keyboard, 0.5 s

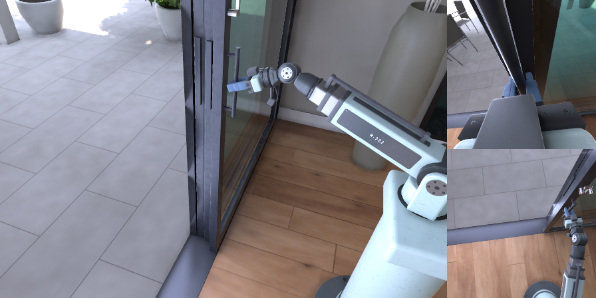R 55 605 1108, -86 42 30, 33 0 94, 20. Camera 1657, 2 63 77, 100 -4 0

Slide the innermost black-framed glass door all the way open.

> d9 w26 x20
